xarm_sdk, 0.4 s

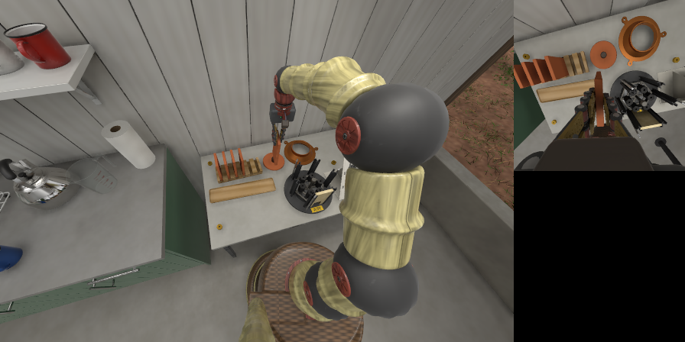R 596 114 341, 2 1 -100, 10 -99 -1, 14. Base. Camera 48 195 924, 54 1 -84, 3 -100 0
arm.set_servo_cartesian([596.3, 113.7, 341.2, -179.6, -0.9, 5.9])
arm.set_gripper_position(87)
base.move(0.0, 0.0, 0.0)

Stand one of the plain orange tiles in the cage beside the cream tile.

arm.set_servo_cartesian([560.8, 20.7, 372.9, -180.3, -0.5, -0.9])
arm.set_gripper_position(43)
base.move(-0.1, 0.1, 0.0)
